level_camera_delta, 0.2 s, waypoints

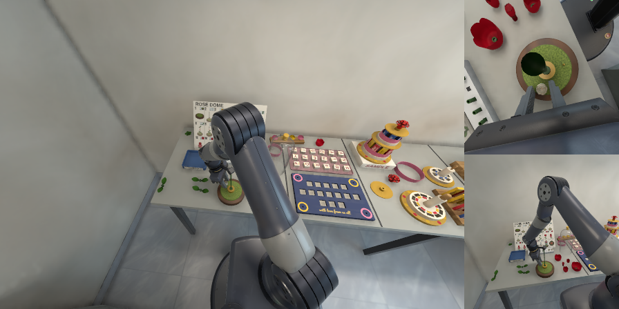R -32 721 412, 28 96 -8, -27 0 -96, 31. Base. Head 6 50. Camera 779, 0 77 64, 100 0 0

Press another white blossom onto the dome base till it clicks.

R495481504 B500500500
